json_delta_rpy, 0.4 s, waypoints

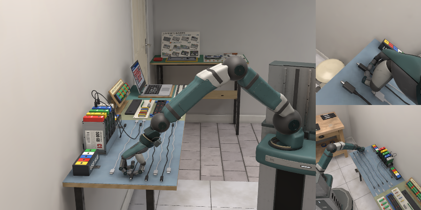R 536 -465 2, 17 9 -98, 49 -87 0, 0, tips 18 35 106, 19 55 108, 6 43 66. Base. Camera 1588 312 681, -81 -50 -29, -52 85 -2

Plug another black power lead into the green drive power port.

{"arm": {"position": {"x": -30.1, "y": -19.1, "z": 54.2}, "rotation": {"roll": -5.2, "pitch": 1.3, "yaw": 2.6}, "thumb": {"thumb_x": 1.7, "thumb_y": 16.7, "thumb_z": -9.2}, "index": {"index_x": 3.4, "index_y": -16.2, "index_z": -10.9}, "middle": {"middle_x": 0.0, "middle_y": 1.5, "middle_z": -3.1}}, "base": {"forward": 0.1, "left": 0.0, "turn_left": 0.0}}
